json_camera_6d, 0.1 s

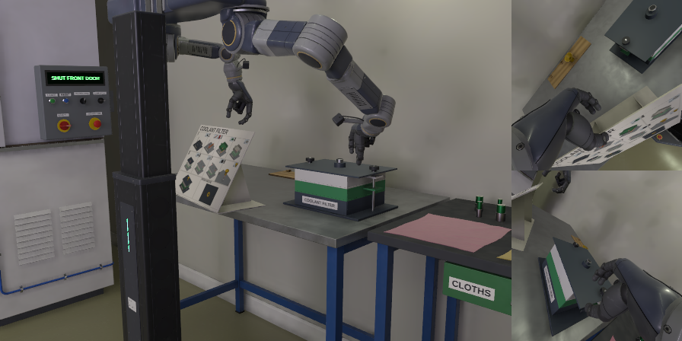R 304 -47 1416, 1 82 57, -2 -57 82, 45, tips 14 16 124, 24 77 125, 6 76 125, -10 40 66, -22 39 60. L -75 -197 1755, -37 93 -8, -77 -35 -54, 45, tips 15 -17 125, 24 -77 125, 6 -77 126, -10 -40 66, -22 -39 60. Base. Camera 1270, -1 -99 -17
{"right": {"position": [0.304, -0.047, 1.416], "rotation": [-1.000, 0.014, -0.011, -0.017, -0.570, 0.821], "gripper": 0.045, "thumb": [0.014, 0.016, 0.124], "index": [0.024, 0.077, 0.125], "middle": [0.006, 0.076, 0.125], "ring": [-0.010, 0.040, 0.066], "little": [-0.022, 0.039, 0.060]}, "left": {"position": [-0.075, -0.197, 1.755], "rotation": [0.529, 0.138, -0.838, -0.766, -0.347, -0.541], "gripper": 0.045, "thumb": [0.015, -0.017, 0.125], "index": [0.024, -0.077, 0.125], "middle": [0.006, -0.077, 0.126], "ring": [-0.010, -0.040, 0.066], "little": [-0.022, -0.039, 0.060]}, "base": [0.000, 0.000, 0.000]}

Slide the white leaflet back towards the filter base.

{"right": {"position": [0.301, -0.048, 1.414], "rotation": [-1.000, 0.016, -0.011, -0.018, -0.571, 0.821], "gripper": 0.045, "thumb": [0.014, 0.016, 0.124], "index": [0.024, 0.076, 0.125], "middle": [0.006, 0.076, 0.125], "ring": [-0.010, 0.041, 0.065], "little": [-0.021, 0.039, 0.059]}, "left": {"position": [-0.079, -0.198, 1.753], "rotation": [0.529, 0.139, -0.837, -0.767, -0.345, -0.542], "gripper": 0.045, "thumb": [0.015, -0.016, 0.125], "index": [0.024, -0.076, 0.125], "middle": [0.006, -0.078, 0.125], "ring": [-0.010, -0.040, 0.065], "little": [-0.021, -0.039, 0.059]}, "base": [0.001, 0.000, 0.000]}
